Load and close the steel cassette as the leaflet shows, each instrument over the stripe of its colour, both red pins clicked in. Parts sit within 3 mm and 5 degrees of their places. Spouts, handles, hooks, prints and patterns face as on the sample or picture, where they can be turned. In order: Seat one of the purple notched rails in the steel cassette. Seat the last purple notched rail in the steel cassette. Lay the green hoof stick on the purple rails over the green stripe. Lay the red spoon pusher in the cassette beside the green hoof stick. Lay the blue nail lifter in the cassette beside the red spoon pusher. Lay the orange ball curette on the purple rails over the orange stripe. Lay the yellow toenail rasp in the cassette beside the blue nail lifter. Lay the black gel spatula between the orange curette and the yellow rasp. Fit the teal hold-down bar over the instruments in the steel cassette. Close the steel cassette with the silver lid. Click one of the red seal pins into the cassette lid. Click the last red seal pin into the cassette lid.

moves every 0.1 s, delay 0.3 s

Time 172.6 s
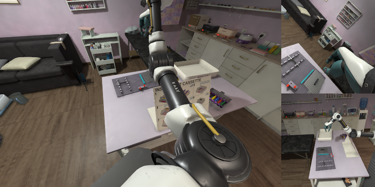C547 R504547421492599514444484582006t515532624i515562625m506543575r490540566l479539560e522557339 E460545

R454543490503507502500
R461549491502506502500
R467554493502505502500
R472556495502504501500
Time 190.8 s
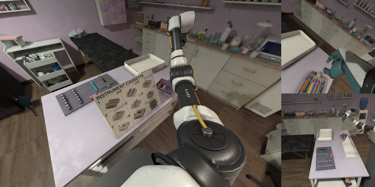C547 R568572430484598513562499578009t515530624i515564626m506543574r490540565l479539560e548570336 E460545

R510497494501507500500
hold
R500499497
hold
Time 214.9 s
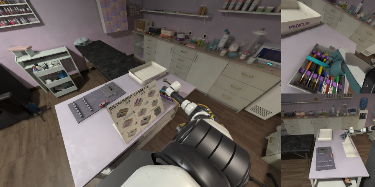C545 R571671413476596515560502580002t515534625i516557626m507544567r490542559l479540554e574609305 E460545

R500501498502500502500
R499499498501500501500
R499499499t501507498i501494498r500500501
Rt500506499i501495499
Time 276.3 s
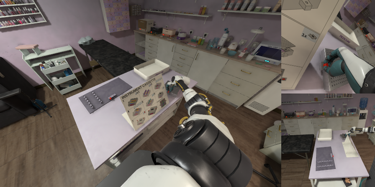C545 R572668416500600502460498592005t515536624i525555625m507556626r490543556l478542551e570600318 E460545

R500523493
R500502503499500500500
hold
hold
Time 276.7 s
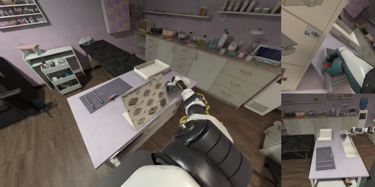C545 R573669417500600503460497592006t516536624i525556625m507557625r490543556l478542551e569600321 E460545

R500503499
hold
R500502499
hold
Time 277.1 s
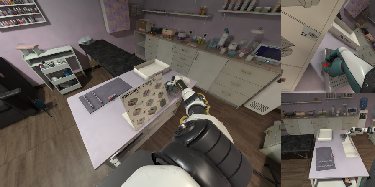C545 R572668417499600502460498591006t516535624i525556625m508555625r490543556l478542551e568600319 E460545

R499501498
R499500497
R498499497
Rt502524491i496489496m498488494
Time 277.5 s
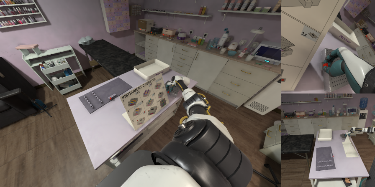C545 R572668416500600502460498591006t516535624i525556625m508556625r490543556l478542551e569600318 E460545

Rt501510497i498495499m499495498
R499499497t500499500i500501500m500501500
Rt501497500i501502500m501503500
Rt500495500i501504499m501504499
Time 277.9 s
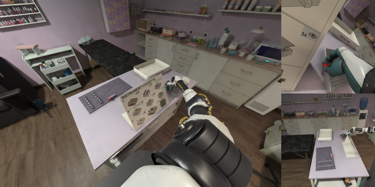C545 R572668416500600502460498592006t516535624i525556625m507556626r490543556l478542551e570600316 E460545

Rt500492500i500508499m500510499r500499502l500498502
Rt499494500i500509499m500510499r500497504l500499503
Rt500498500i499505501m499506500r500498506l500498506
Ri499501501m499500500r500499503
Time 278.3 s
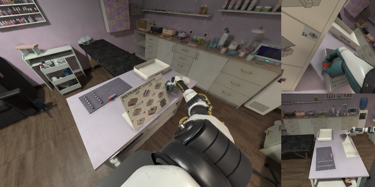C545 R572668415500600502460498592010t516533624i525558625m507558626r490543556l478542551e571600316 E460545

R498492497r500500502l500500503
R497487495i499499500r500500502l501500502
R497484495499500500500r500499503
R498484495498500500500t499500500r500500502
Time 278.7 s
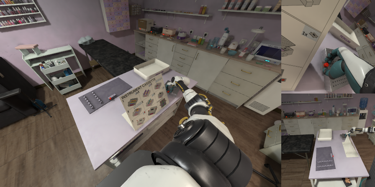C545 R572669415500600502460498592025t515528624i525567625m507567625r490540562l478540557e571600316 E460545

R498488497r500500502l500499501
hold
Rl500500501
Rr500500501
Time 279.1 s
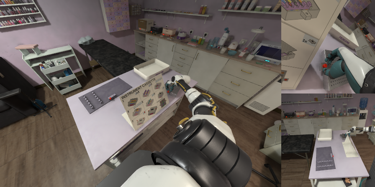C545 R571664414500600501460499592023t515528624i524566625m506566625r490540564l479540559e575598314 E460545

hold
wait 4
R499491501
R498482505
R496467512
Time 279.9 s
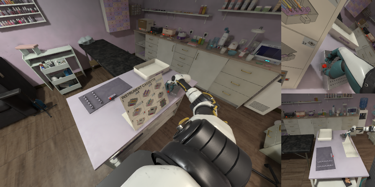C545 R571663414500600500460500592023t515528624i524566625m506566625r490540566l479539560e576597314 E460545

R492457517500501500500
R485447522501501500500
R477444525502501500500
R469445525502502499500
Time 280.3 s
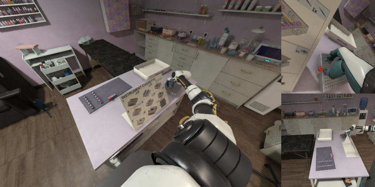C545 R570654418500600500460499592023t515528624i524566625m506566625r490540566l479539560e574595316 E460545

R462448524502503499500
R454453521503506500500
R448458517503511500500
R442467510502518499500
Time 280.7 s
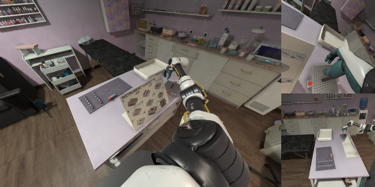C546 R560633429500600503462498593023t515528624i524566625m506566625r490540566l479539560e564591325 E460545

R438475503500524499500
R441487493499529500500
R446497484499532500500
R453509472498534501500
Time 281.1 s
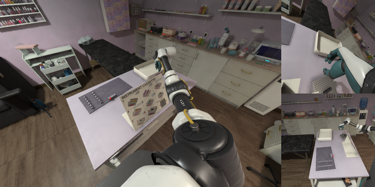C546 R539618436501600505481496598023t515528624i524566625m506566625r490540566l479539560e546589332 E460545

R459517464498532501500
R469522460498526501500
R478523461499519501500
R488519469499512501500
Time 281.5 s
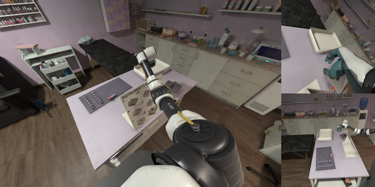C546 R517618429501600502526498597023t515528624i524566625m506566625r490540566l479539560e527596331 E460545

R494513479499507500500
R499505490
hold
hold
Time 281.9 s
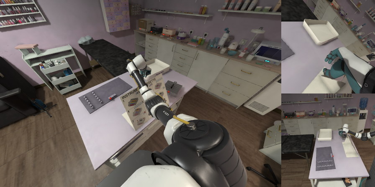C545 R509626417500600501548499588023t515528624i524566625m506566625r490540566l479539560e520608323 E460545

hold
R500498498
hold
hold
hold
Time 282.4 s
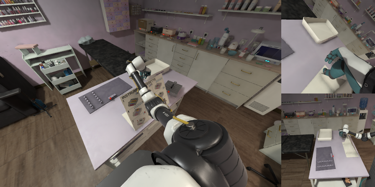C545 R508628415500600500550500587023t515528624i524566625m506566625r490540566l479539560e519609322 E460545

R500499499
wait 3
B500501504
B500502516
B500504532
B499506547
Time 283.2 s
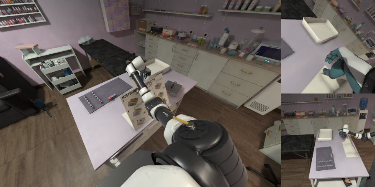C545 R508628415500600500550500587023t515528624i524566625m506566625r490540566l479539560e519609322 E460545

R499498498500500500500 B499508558
B499508565
B499509569
B499509568
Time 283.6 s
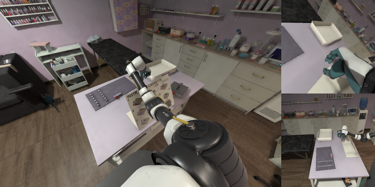C546 R508628415500600500550500587023t515528624i524566625m506566625r490540566l479539560e519609321 E460545

B499508560
B499506549
B500504537
B500502520
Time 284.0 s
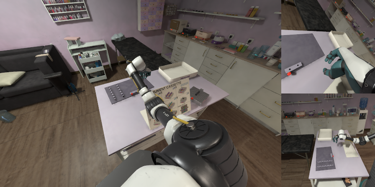C546 R508628415500600500550500587023t515528624i524566625m506566625r490540566l479539560e520609322 E460545

hold
hold
hold
hold
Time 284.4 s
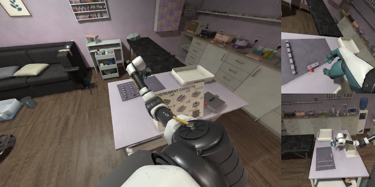C545 R509628415500600500550500587023t515528624i524566625m506566625r490540566l479539560e520609322 E460545

hold
R499503498
R500511499
R499524499
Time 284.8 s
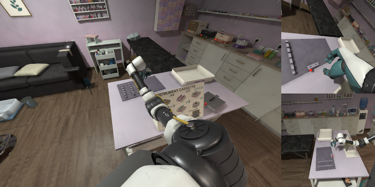C545 R508628415500600500550500587023t515528624i524566625m506566625r490540566l479539560e520609322 E460545

R498535499
R497546499
R498552499
R498550499
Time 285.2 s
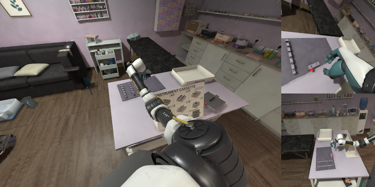C545 R508633415500600500550500587023t515528624i524566625m506566625r490540566l479539560e520611321 E460545

R498542499
R499528499
R500516499
R500506498
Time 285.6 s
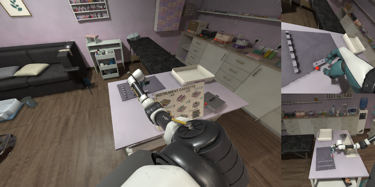C545 R507654415500600499550500587023t515528624i524566625m506566625r490540566l479539560e519615317 E460545

hold
hold
hold
hold
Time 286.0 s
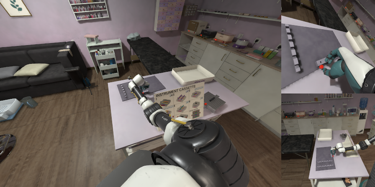C545 R507664415500600500550500587023t515528624i524566625m506566625r490540566l479539560e518616316 E460545

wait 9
R500498499
R500498500
hold
hold
hold
R499503499
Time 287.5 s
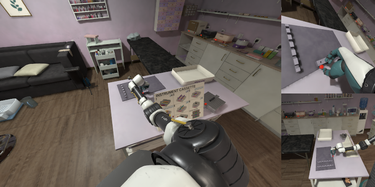C545 R507664416500600500550500587023t515528624i524566625m506566625r490540566l479539560e518616316 E460545

R499510499
R499516499
R499518499t500504500i500495500m500496500
R499514498
R500508498t500504500i500495500m500496500
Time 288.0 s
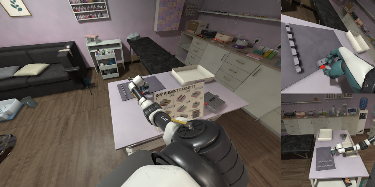C545 R507667416500600500550500587023t515528624i524566625m506566625r490540566l479539560e517615316 E460545

Rt500503500i500495500m500496500
Rt500503500i500495500m500496500
R500498499t500503500i500495500m500496500
Rt500499500i500494500m500495500
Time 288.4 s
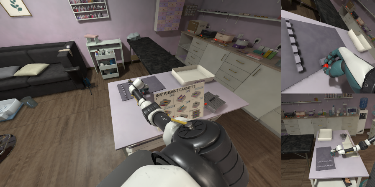C545 R507673416500600500550500587014t515532624i524560625m506562625r490540566l479539560e516615316 E460545

Rt500501500i500499500m500499500
R500495498t501506498i499498499m500499499r500500499l500500499
R500488498t501512496i499498498m500498498r500500497l501500497
R501475498t501512497i499496498
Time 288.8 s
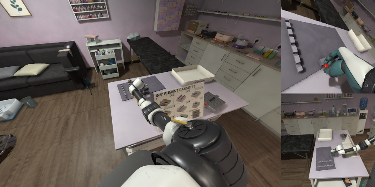C545 R507673416500600500550500587010t515532625i524555626m506558625r490540566l479539560e515614317 E460545

R501461499i499495498m500495498r500500497
R503447499500499500500t501508498r500500497l501500497
R507436499500498500500r500500497
R515432499500497500500r500500497
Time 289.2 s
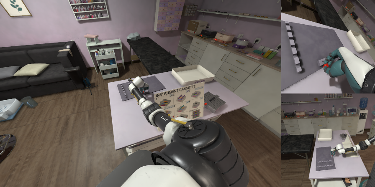C546 R507666416500600500550500587008t515535624i524556625m506559625r490540563l479539557e517615316 E460545

R524434501500496499500r500500497l500500498
R537445503500493499500
R550460505500491499500r500501498l500500498
R560481505500489499500
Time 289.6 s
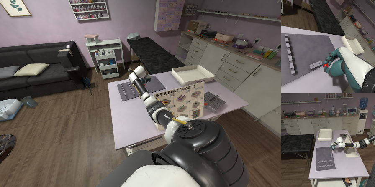C545 R511641416500600500547499588008t515535624i524555625m507559625r491540560l479539555e522614319 E460545

R565498506500489500500
R563512504500489501500t500509497r499501499l500501499
R556519503500491501500
R542518501500493501500
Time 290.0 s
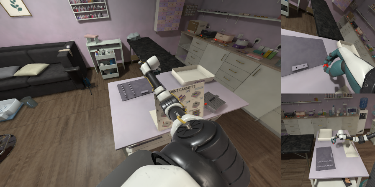C545 R532629418502600501535499594008t515535624i524555625m507559625r491540558l479539553e541609322 E460545

R527513499500496501500r500501499l500501499
R515507499500498501500
R506502499500499500500
Rr500502499l500501500
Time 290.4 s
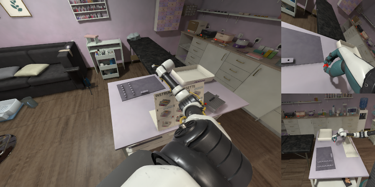C545 R553636420500600500523500597008t515535624i524555625m507559625r490541557l479540552e564603318 E460545

hold
hold
B500498498
R499498498 B500493493
B499486484
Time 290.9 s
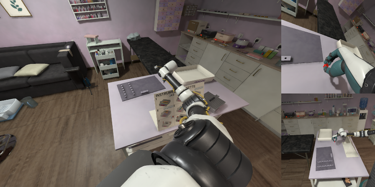C545 R556638420500600500522500598008t515535624i524555625m507559625r490543556l478542551e568601317 E460545

B499478476
B499471469
B498465463
B498460457
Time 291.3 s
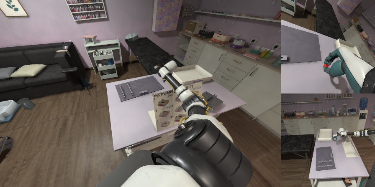C545 R556637420501600500522500598008t515535624i524555625m507559625r490543556l478542551e570601318 E460545

B498458454
B497457452
B497457452
B497458454
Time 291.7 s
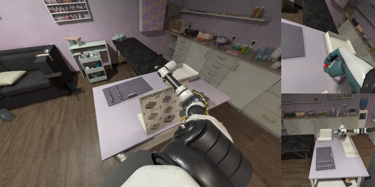C545 R556638420500600500522500598008t515535624i524555625m507559625r490543556l478542551e568601317 E460545

B497460456
B498464461
B498469466
B499475473
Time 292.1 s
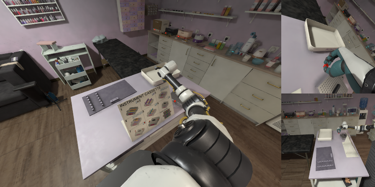C546 R556638420500600500522500598008t515535624i524555625m507559625r490543556l478542551e568601316 E460545

B499482481
B500489488
hold
hold
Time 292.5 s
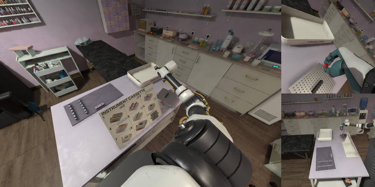C546 R555638419500600500522500598008t515535624i524555625m507559625r490543556l478542551e567601316 E460545

hold
hold
hold
R506505500500499500500
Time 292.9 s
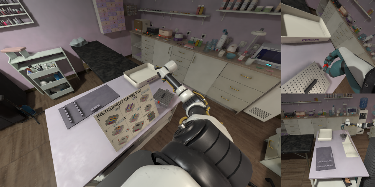C546 R555637419500600500522500598008t515535624i524555625m507559625r490543556l478542551e568601316 E460545

R510511500500498500500
R519523501500496500500t502509498i499496499
R525534502500495500500
R529542502500494500500
